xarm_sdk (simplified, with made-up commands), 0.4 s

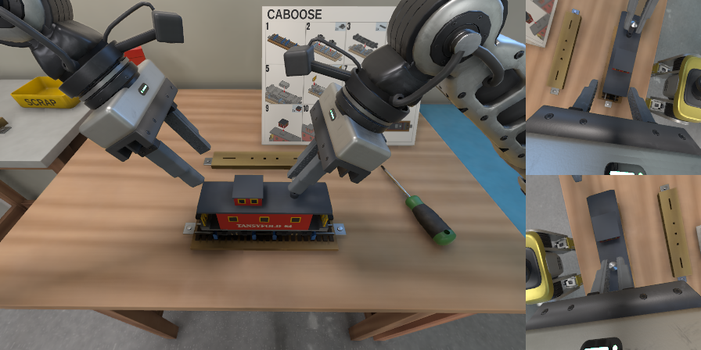R 329 -51 146, 1 44 -90, 100 -1 0, 14. L 342 91 170, 1 -50 -87, -100 -2 0, 54. Base. Head 0 48. Camera 119 0 387, 67 0 -74, 0 -100 0
right.set_servo_cartesian([328.7, -50.7, 145.5, -179.9, -26.1, 89.1])
right.set_gripper_position(108)
left.set_servo_cartesian([342.4, 91.2, 169.7, 179.8, -30.1, -88.5])
left.set_gripper_position(420)
base.move(0.0, 0.0, 0.0)
head.move(-0.1, 48.0)

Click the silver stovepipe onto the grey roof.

right.set_servo_cartesian([328.5, -50.5, 137.2, -180.0, -25.9, 89.2])
right.set_gripper_position(89)
left.set_servo_cartesian([342.4, 91.3, 169.6, 179.8, -30.1, -88.5])
base.move(-0.2, 0.0, 0.0)
